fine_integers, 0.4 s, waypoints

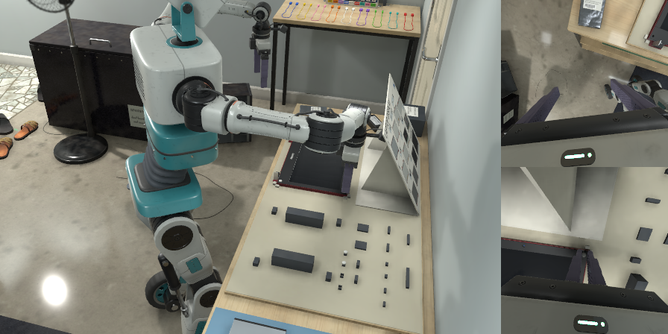R 502 -251 46, 0 0 -100, -57 -82 0, 14. L 452 382 149, 0 0 -100, -17 -98 0, 128. Base. Camera -221 -1318 1003, 29 76 -58, 94 -34 1
50226,-25076,4642,29963,-9432,-1,1363,45199,38186,14883,31288,-2726,67,12800,0,0,0

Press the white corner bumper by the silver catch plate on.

50228,-25075,4642,29952,-9428,-13,0,45198,38183,14879,31288,-2727,66,12800,0,-4,0
